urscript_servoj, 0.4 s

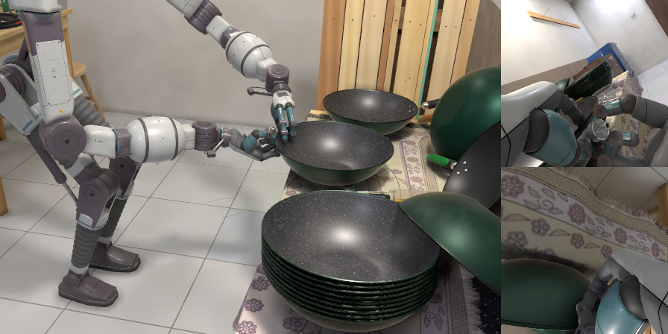R joints 29 5 -42 88 -91 -28 -63, 665 82 636, 87 0 50, 46 40 -79, 0, tips 25 46 133, 28 68 136, 9 56 79. L joints 60 48 -60 92 132 -27 -89, 673 106 629, 22 -50 -84, -33 77 -54, 6, tips 24 -56 153, 30 -99 155, 3 -65 151. Torso joints 393. Base. Camera 923 -1478 1347, -20 87 -46, 97 23 2
servoj([0.4983, 0.0945, -0.7326, 1.5365, -1.5838, -0.4870, -1.1018]) # right
rq_move(255) # right
set_thumb([0.025, 0.046, 0.133]) # right
set_index([0.028, 0.068, 0.136]) # right
set_middle([0.009, 0.056, 0.079]) # right
servoj([1.0414, 0.8456, -1.0398, 1.5989, 2.3034, -0.4652, -1.5598]) # left
rq_move(242) # left
set_thumb([0.024, -0.056, 0.153]) # left
set_index([0.030, -0.099, 0.155]) # left
set_middle([0.003, -0.065, 0.151]) # left
set_torso([0.393])
set_base([0.000, 0.000, 0.0000])

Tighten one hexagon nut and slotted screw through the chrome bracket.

servoj([0.4988, 0.0955, -0.7311, 1.5379, -1.5826, -0.4861, -1.1026]) # right
set_thumb([0.026, 0.052, 0.130]) # right
set_index([0.028, 0.063, 0.134]) # right
set_middle([0.009, 0.055, 0.080]) # right
servoj([0.9756, 0.8191, -0.9544, 1.5670, 2.3845, -0.5130, -1.5969]) # left
rq_move(255) # left
set_thumb([0.022, -0.059, 0.152]) # left
set_index([0.031, -0.098, 0.155]) # left
set_middle([0.004, -0.061, 0.149]) # left
set_base([0.000, 0.000, 0.0002])
